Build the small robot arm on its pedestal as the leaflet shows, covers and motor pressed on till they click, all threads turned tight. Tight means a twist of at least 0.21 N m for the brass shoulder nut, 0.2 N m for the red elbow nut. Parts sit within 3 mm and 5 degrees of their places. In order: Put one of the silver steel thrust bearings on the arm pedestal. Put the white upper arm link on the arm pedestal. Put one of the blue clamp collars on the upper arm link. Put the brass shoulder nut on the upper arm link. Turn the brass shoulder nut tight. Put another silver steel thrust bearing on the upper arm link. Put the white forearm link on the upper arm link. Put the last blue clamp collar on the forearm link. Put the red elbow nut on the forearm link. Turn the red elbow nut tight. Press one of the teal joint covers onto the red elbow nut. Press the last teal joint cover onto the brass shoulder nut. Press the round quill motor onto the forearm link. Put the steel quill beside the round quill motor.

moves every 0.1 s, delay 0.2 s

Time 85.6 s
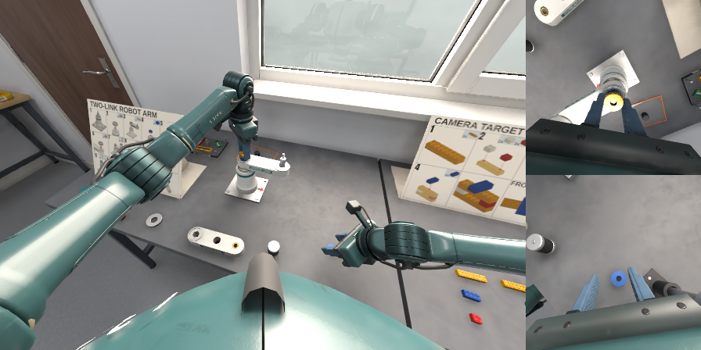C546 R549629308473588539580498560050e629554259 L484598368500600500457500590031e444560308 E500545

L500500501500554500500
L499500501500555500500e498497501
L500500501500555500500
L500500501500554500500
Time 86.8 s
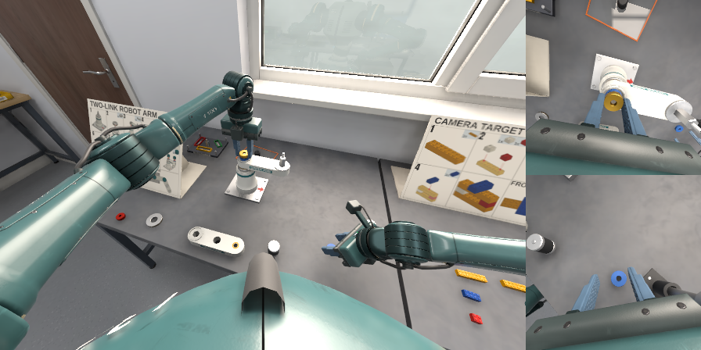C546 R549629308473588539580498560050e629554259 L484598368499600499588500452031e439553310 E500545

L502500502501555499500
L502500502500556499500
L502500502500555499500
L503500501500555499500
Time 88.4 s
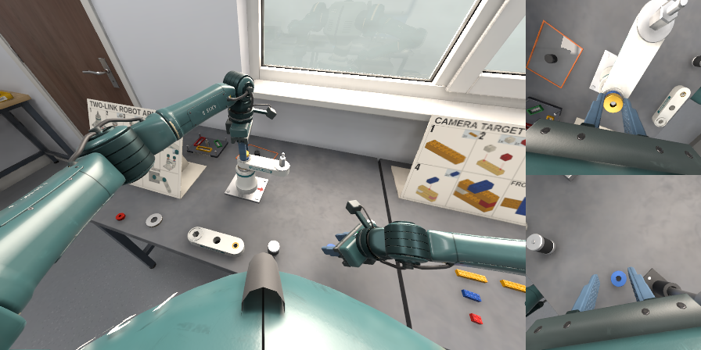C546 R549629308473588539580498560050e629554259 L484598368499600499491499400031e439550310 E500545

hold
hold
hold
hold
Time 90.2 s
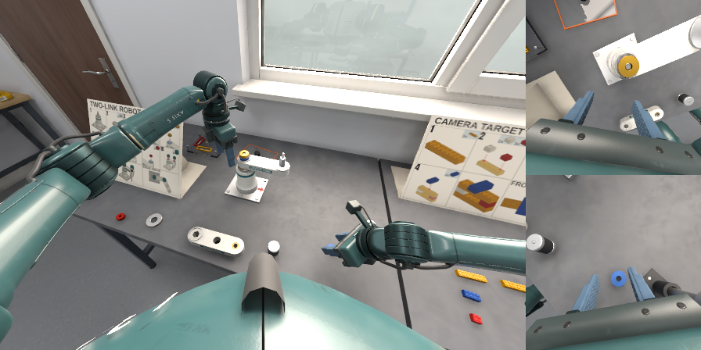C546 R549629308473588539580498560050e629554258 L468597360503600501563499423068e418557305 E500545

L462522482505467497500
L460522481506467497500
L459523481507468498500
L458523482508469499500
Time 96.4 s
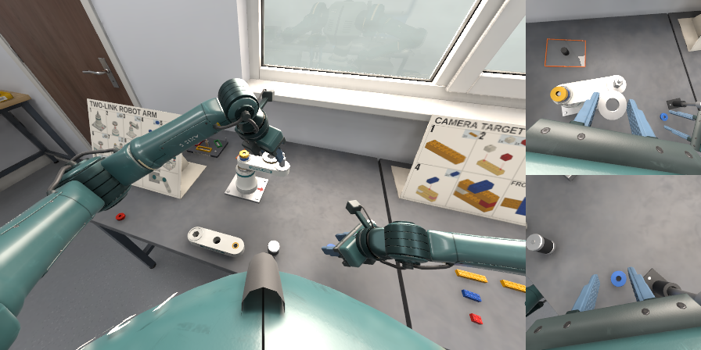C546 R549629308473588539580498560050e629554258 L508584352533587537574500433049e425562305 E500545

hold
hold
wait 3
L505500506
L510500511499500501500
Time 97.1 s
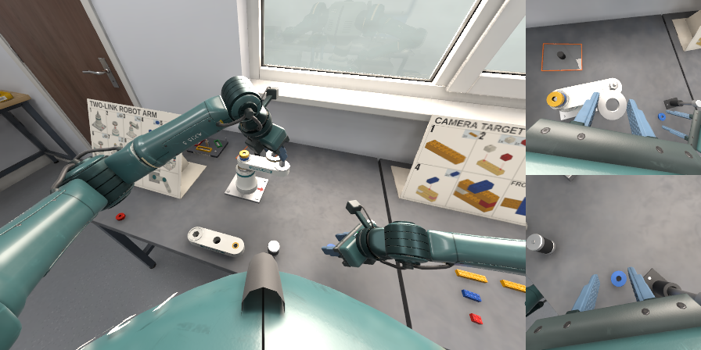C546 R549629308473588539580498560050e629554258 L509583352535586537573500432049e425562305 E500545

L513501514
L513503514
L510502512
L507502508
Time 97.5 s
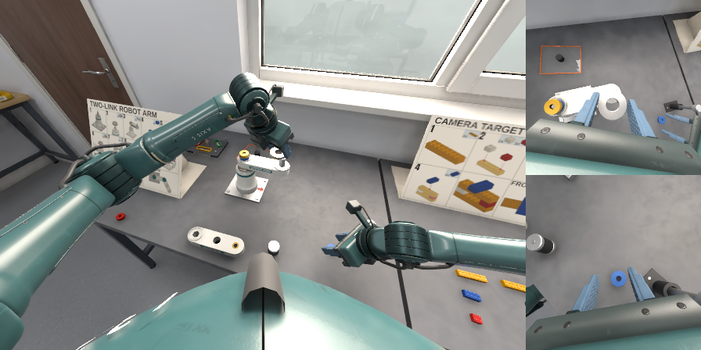C546 R549629308473588539580498560050e629554258 L513584356534587536573500432049e430561307 E500545

L504506504
L502510501
L500509501
L500505501
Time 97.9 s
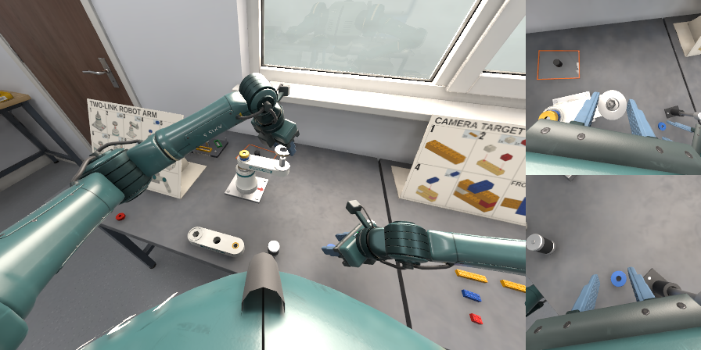C546 R549629308473588539580498560050e629554258 L516586359534587536573500432049e434561307 E500545

L500503500
hold
hold
hold
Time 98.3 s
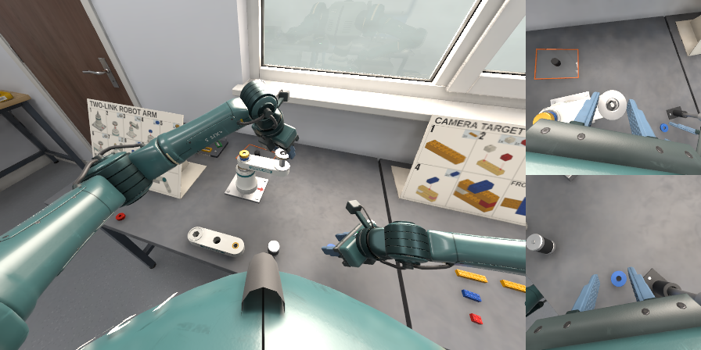C546 R549629308473588539580498560050e629554258 L516588360534587536573500432049e434562307 E500545

L499502500
L499506500
L499511500
L500514500
L500516500
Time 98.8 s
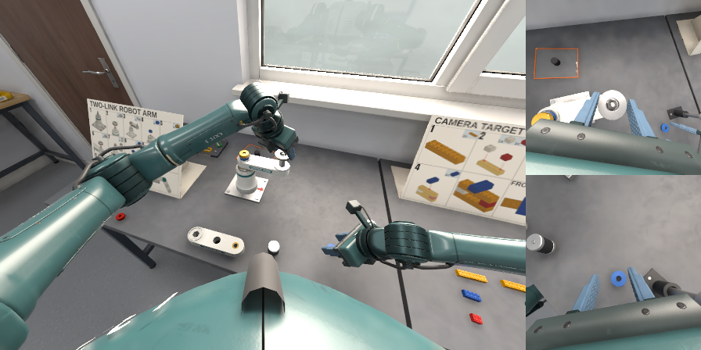C546 R549629308473588539580498560050e629554258 L516590360534587536573500432049e434563306 E500545

L500516500
L500513500
L500508500
L500504500
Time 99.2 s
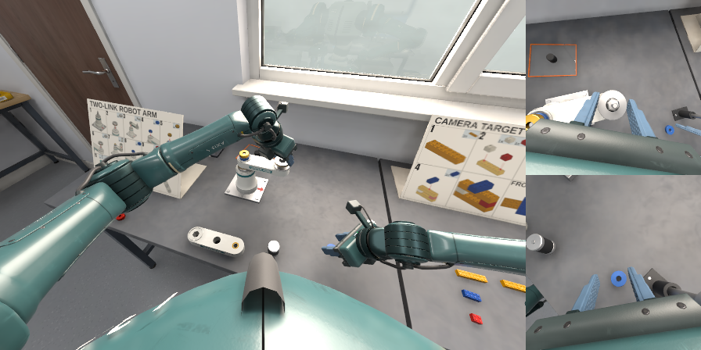C546 R549629308473588539580498560050e629554258 L516596360534587536573500432049e433566305 E500545

hold
hold
L500500500500500500517
hold
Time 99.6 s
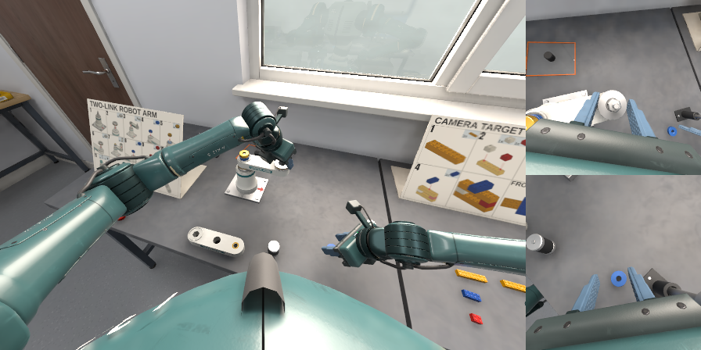C546 R549629308473588539580498560050e629554258 L516599360534587536573500432049e433567305 E500545

hold
hold
hold
hold
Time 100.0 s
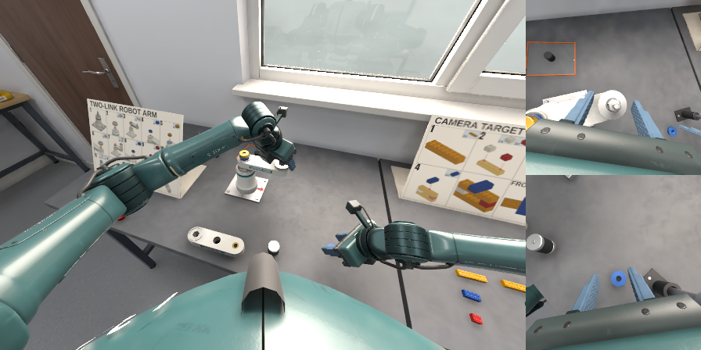C546 R549629308473588539580498560050e629554258 L516599360534587536573500432066e433567305 E500545

L500499500
L500494499
L499489498499498501503
L492485494495491505500
L484487487490483508500
L473502477486477509500
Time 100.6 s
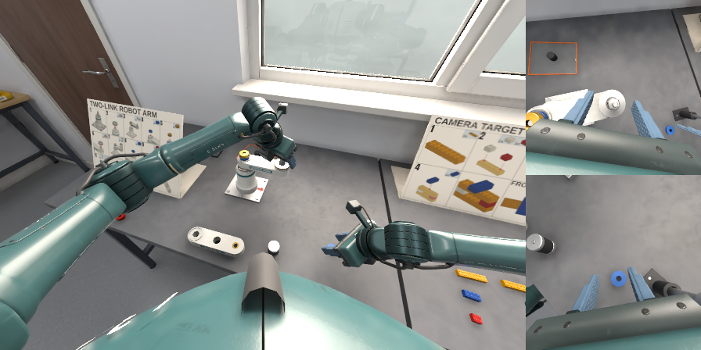C546 R549629308473588539580498560050e629554258 L515596359531588536575500434069e433566305 E500545

L464519469485473508500
L460528465486469506500
L461528465487467504500e479516490
L463526466488466502500e473507491
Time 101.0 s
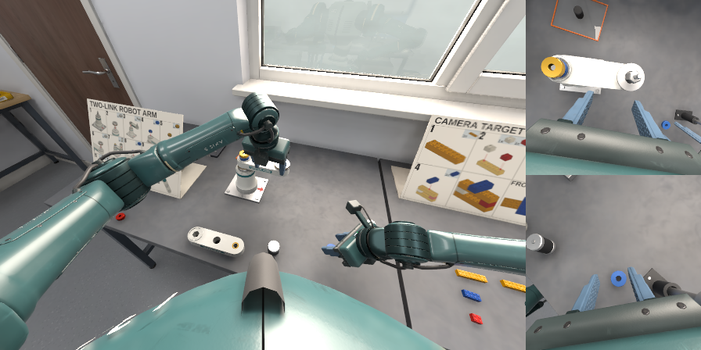C546 R549629308473588539580498560050e629554258 L503598348509596525594500465069e433564306 E500545

L465525467490465501500e467498492
L467524469491464499500e468499490
L470523470492464498500e470509485
L471522471494464498500
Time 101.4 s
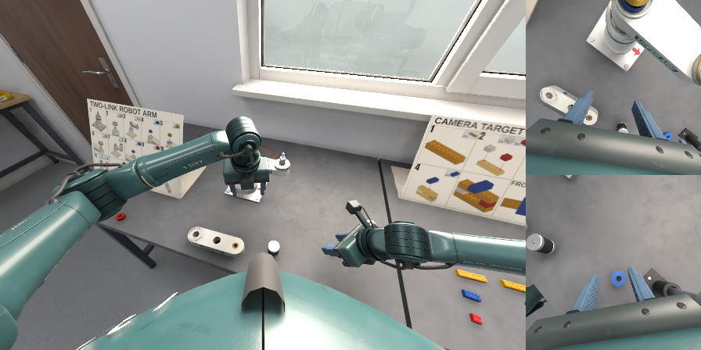C546 R549629308473588539580498560050e629554258 L487609334498599511599500516069e421568302 E500545

L472521473496464498500
L474519476497464498500
L476519477497464498500
L477517478498466498500
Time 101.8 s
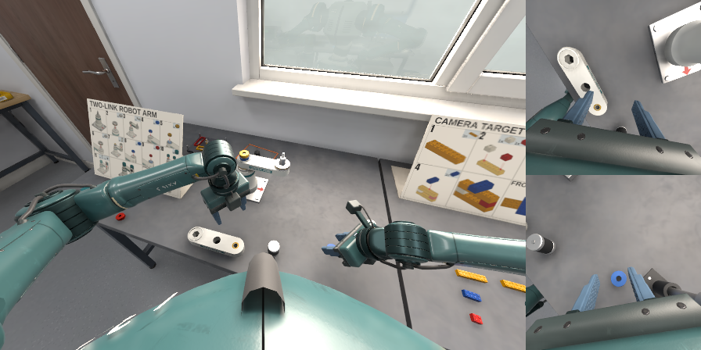C546 R549629308473588539580498560050e629554258 L475618321498600503576500565069e409573294 E500545

L480515481499469499500
L486511487499477500500
L491507492499485500500
L495503495500492500500
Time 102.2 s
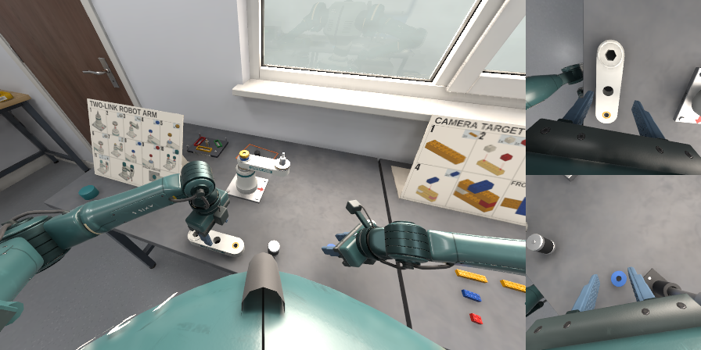C546 R549629308473588539580498560050e629554258 L466625312500600500537500593069e399579283 E500545

L498501498
hold
hold
hold
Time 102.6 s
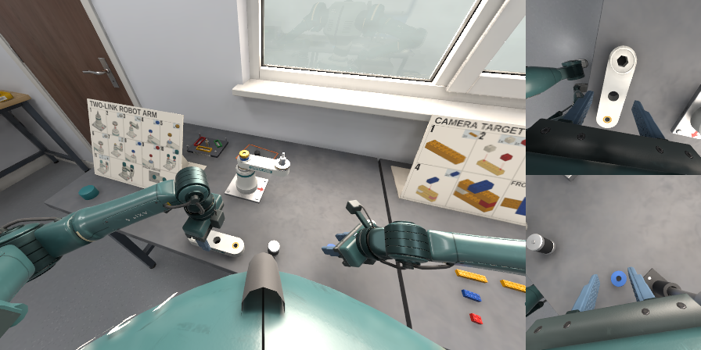C546 R549629308473588539580498560050e629554258 L464626311500600500527500596069e396580280 E500545

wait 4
L500509500
L501519501
L501522501
L500519500
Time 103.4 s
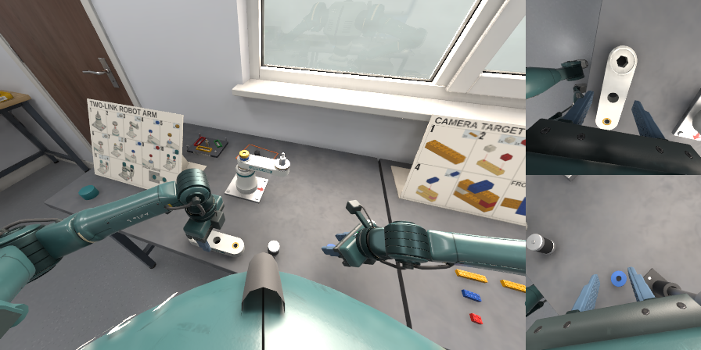C546 R549629308473588539580498560050e629554258 L464629311500600500527500596069e396580280 E500545

L500514499
L500509500
L500505500
hold
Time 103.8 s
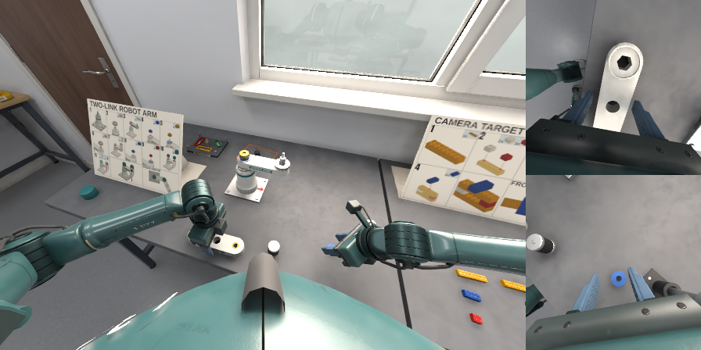C546 R549629308473588539580498560050e629554258 L464636311500600500528500596069e397583278 E500545

hold
L500500500500500500470
hold
hold
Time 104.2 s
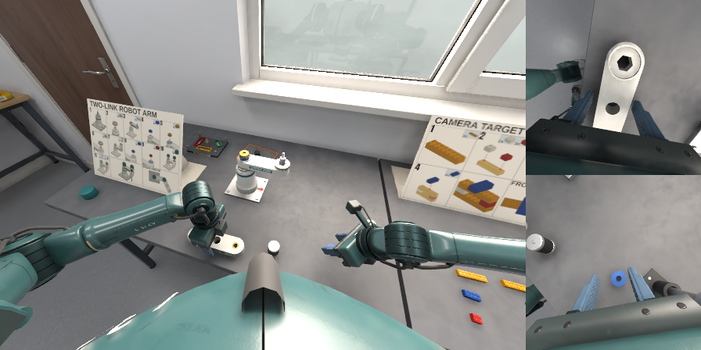C546 R549629308473588539580498560050e629554258 L464637311500600500528500596069e397583278 E500545

hold
hold
hold
hold
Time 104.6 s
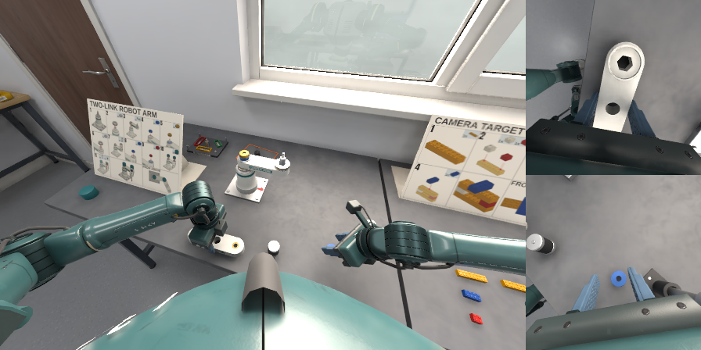C546 R549629308473588539580498560050e629554258 L464637311500600500528500596050e397583278 E500545

hold
L500494500
L500486500500501500500
L501475501500506500500
L503467501500511500500
L508460503500515500500
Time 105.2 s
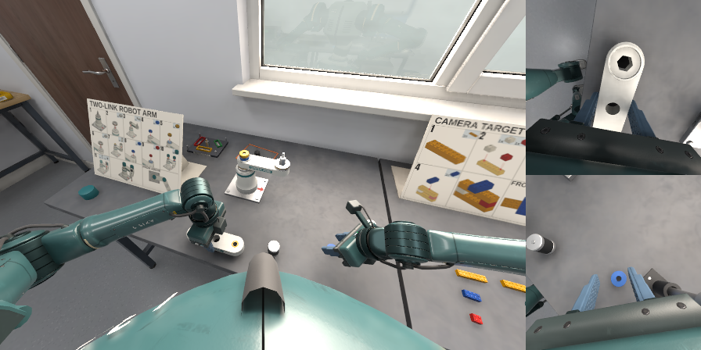C546 R549629308473588539580498560050e629554258 L464633311500600500529500596050e397583278 E500545

L513459504500517500500e509482522
L518461506500518500500e512473528
L523464508500518500500e515464532
L529467511500518500500e521460534
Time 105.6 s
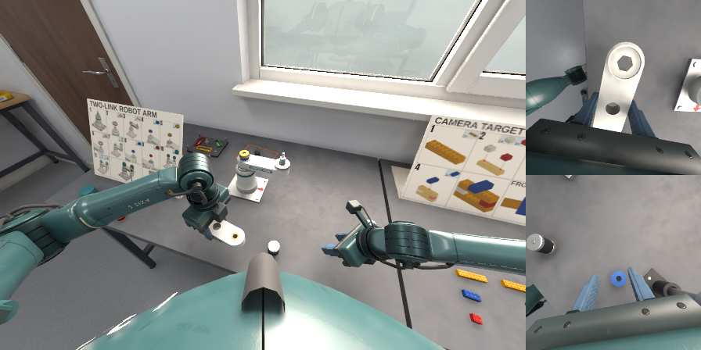C546 R549629308473588539580498560050e629554258 L468617312500600500550500586050e399576285 E500545

L535471513500518500500e529467531
L539474514500517500500e535470528
L542476515500517500500e539474524
L544477516500518500500
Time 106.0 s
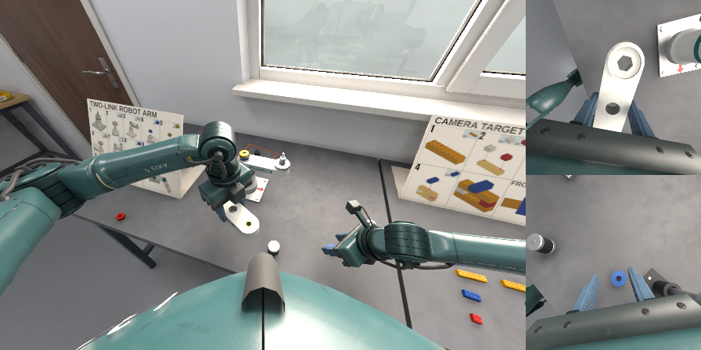C546 R549629308473588539580498560050e629554258 L482603317500600500572500569050e408561299 E500545

L544478516500518500500
L543478516501518499500e542474513
L543477516501517499500e542470510
L540479515501516499500
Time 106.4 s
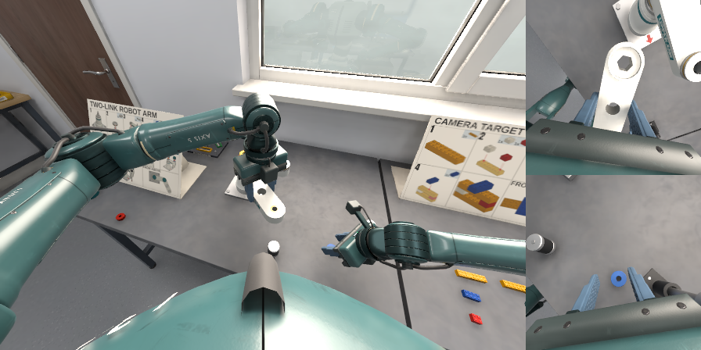C546 R549629308473588539580498560050e629554258 L501594325499600499588501548050e427552308 E500545

L536481512500515500500
L527485510500511500500
L518491507501507499500
L508496504
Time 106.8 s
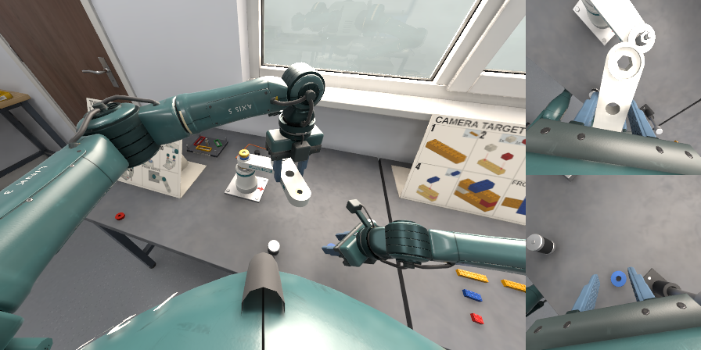C546 R549628308473588539580498560050e629554258 L517584331499600499597501526050e445541311 E500545

L502498501500501500500
hold
L500500500500500500500
L500500500
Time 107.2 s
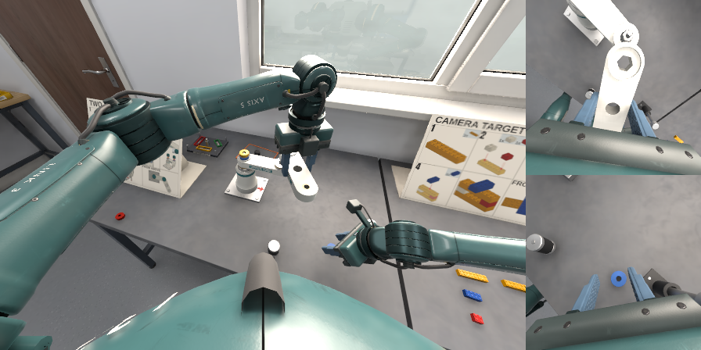C546 R549629308473588539580498560050e629554258 L521582332500600500598500521050e450539310 E500545

hold
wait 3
L499500507
L497500514
L496501519501499499500
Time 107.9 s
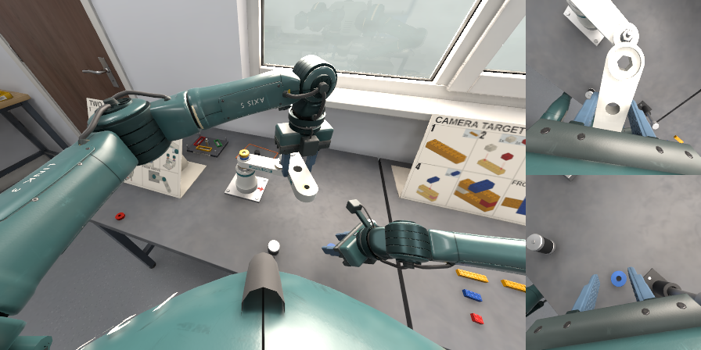C546 R549629308473588539580498560050e629554258 L521583332500600500598500521050e450539311 E500545

L496502520
L497502516
L498502510
L499504505
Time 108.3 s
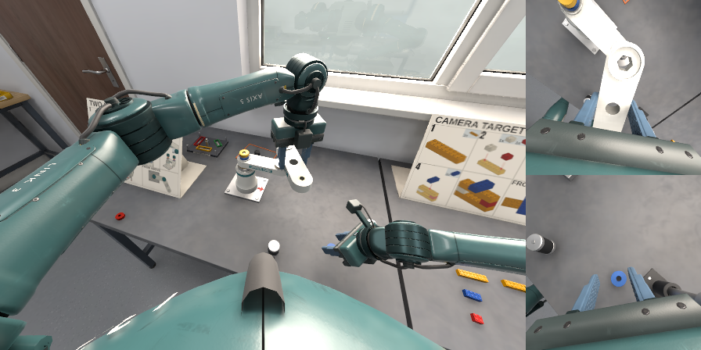C546 R549629308473588539580498560050e629554258 L519584340501600500598499522050e450539310 E500545

L500508503
L500510501
L500509500
L500506500
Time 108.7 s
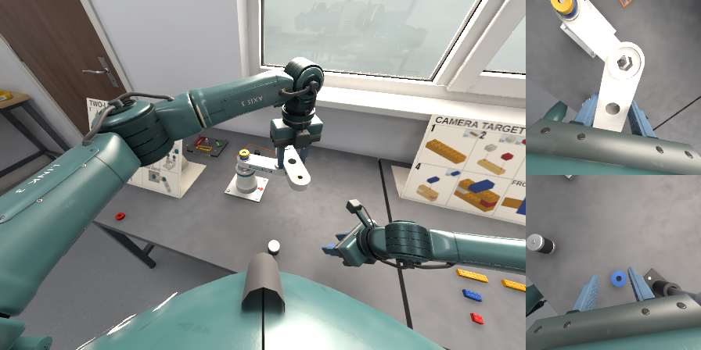C546 R549629308473588539580498560050e629554258 L519587342501600501598499522050e451540310 E500545

L500503500
L500501500
hold
hold
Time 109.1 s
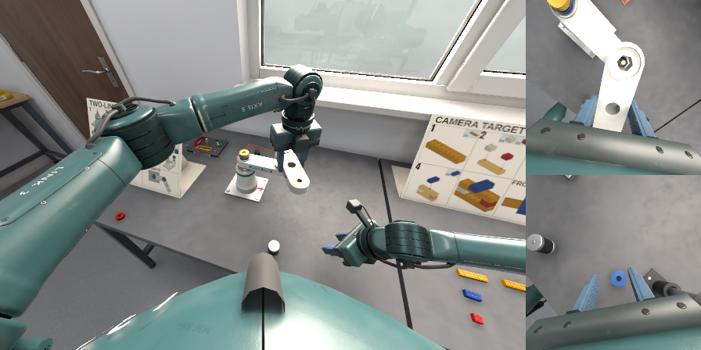C546 R549629308473588539580498560050e629554258 L519589342501600501598499522050e451541310 E500545

L500500500500499500500
L499502499
L499504499
L500504500
L500504500
L500504500
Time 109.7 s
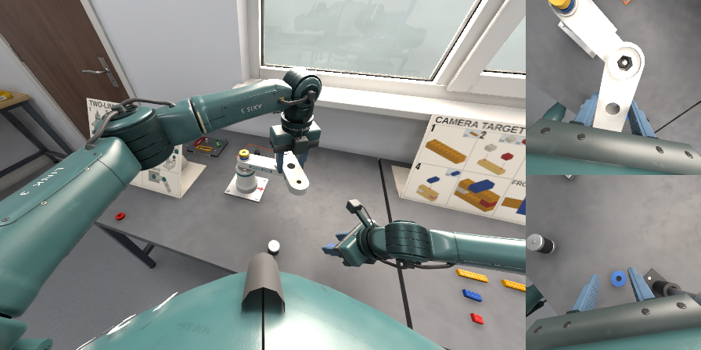C546 R549629308473588539580498560050e629554258 L518590342501600501597499523050e450542310 E500545

L500505500
L500506500
L500505500
L500504500
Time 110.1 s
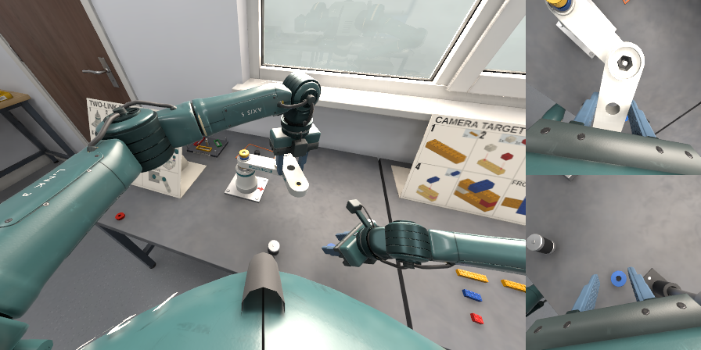C546 R549629308473588539580498560050e629554258 L519592342501600501597499523050e451543310 E500545

L499504500
L499505500
L499505500
L500505500
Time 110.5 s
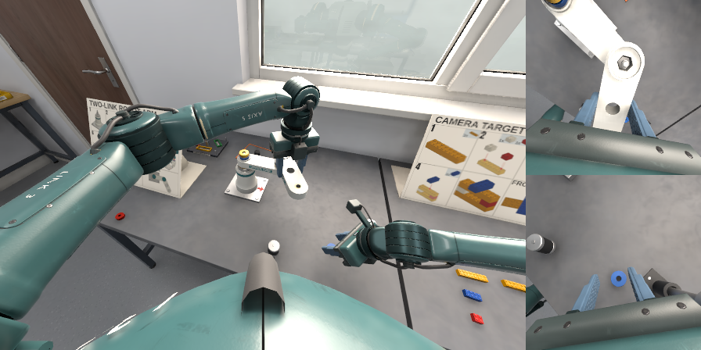C546 R549629308473588539580498560050e629554258 L519594342501600501597499523050e450544310 E500545

L500503500
hold
hold
R502504501 L499501500500500500516
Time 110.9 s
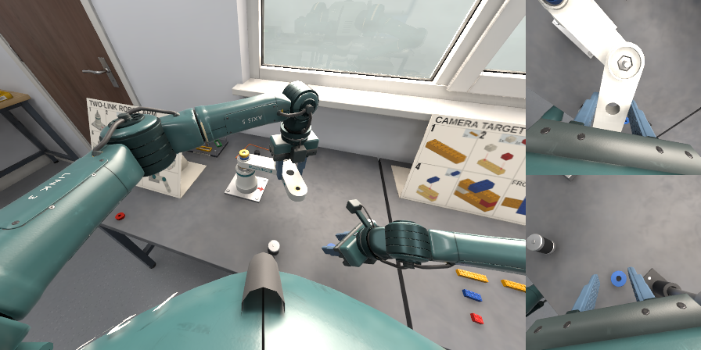C546 R549629308473588539580498560050e629554258 L519596342501600501597499523050e451545310 E500545

R504508502499499501500
R504510501
R503510501499500500500 L501499500
R501510500499500500500 L501494499
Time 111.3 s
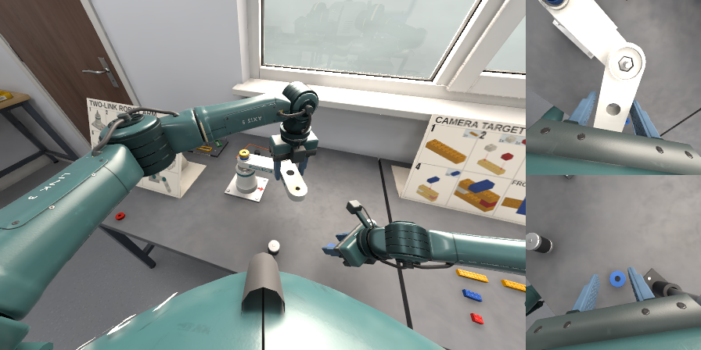C546 R550631309472588538579499561050e630554258 L518596342501600501597499523066e450545310 E500545

R501509500 L500488499
R500507500 L500482500
R500504500500500500470 L500479500
L500483500
